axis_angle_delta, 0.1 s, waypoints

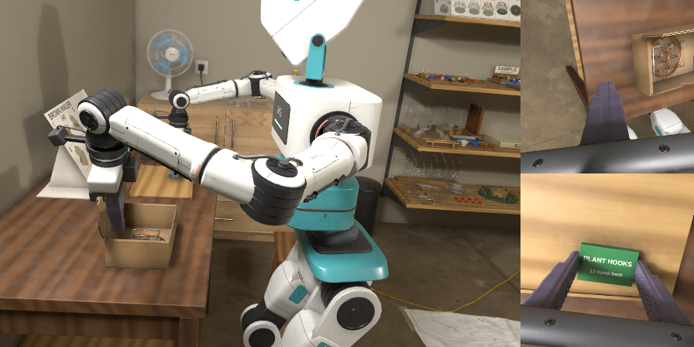R 406 -484 30, 0 0 -100, -9 -100 0, 74. L 501 274 187, -2 -34 -94, -5 -94 34, 0. Base. Camera 371 1118 604, -16 -93 -33, -99 14 9

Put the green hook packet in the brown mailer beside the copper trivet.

right position: 0.1 0.3 5.7; rotation: -0.07 -0.10 0.99 0.5; gripper: 6.6
left position: 0.0 0.0 -0.1; rotation: 0.97 0.16 0.18 0.3
base: 0.0 0.0 0.0
